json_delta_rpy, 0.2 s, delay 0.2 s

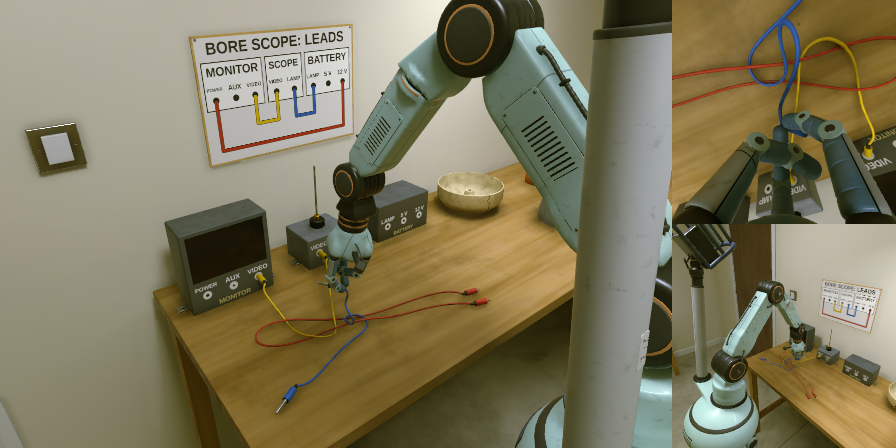R 490 76 68, 15 6 -99, 80 58 15, 13, tips 0 28 100, 10 1 144, -6 -1 142. Base. Camera -180 545 629, 74 -50 -45, -57 -82 -3

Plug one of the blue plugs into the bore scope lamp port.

{"arm": {"position": {"x": 10.2, "y": -22.8, "z": 1.4}, "rotation": {"roll": -0.1, "pitch": -0.2, "yaw": -8.1}, "grip": 0.07}}
